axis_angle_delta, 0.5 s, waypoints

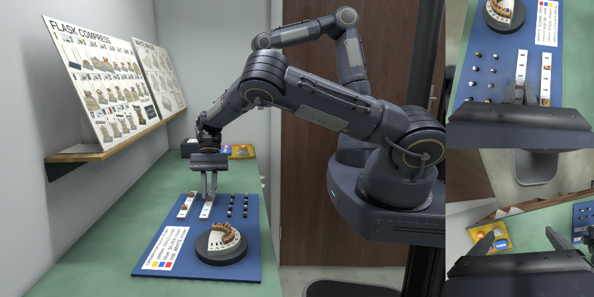R 410 -205 258, 0 0 -100, 0 100 0, 110. L 537 159 39, -7 49 -87, 99 14 0, 16. Camera 325 804 368, 24 -93 -27, -97 -23 -5

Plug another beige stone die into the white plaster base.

right position: 0.0 0.0 0.0
left position: 0.0 -0.1 1.7; gripper: 0.0
